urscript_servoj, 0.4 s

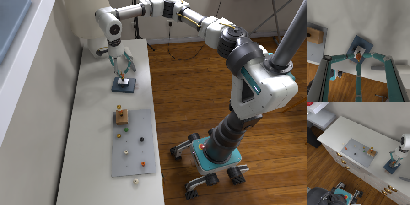R joints 91 71 -77 92 -92 98 -47, 525 -406 917, 0 0 -100, -37 -93 0, 32, tips 0 -23 199, 20 11 199, -20 11 199. Torso joints 280. Camera 533 337 1689, -14 -54 -83, -96 26 -1
servoj([1.5866, 1.2363, -1.3515, 1.6045, -1.6036, 1.7167, -0.8265])
rq_move(208)
set_thumb([0.000, -0.023, 0.199])
set_index([0.020, 0.011, 0.199])
set_middle([-0.020, 0.011, 0.199])
set_torso([0.280])

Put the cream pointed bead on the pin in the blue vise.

servoj([1.7114, 1.1312, -1.3435, 1.6212, -1.5464, 1.8393, -0.7231])
rq_move(207)
set_thumb([0.000, -0.022, 0.199])
set_torso([0.279])
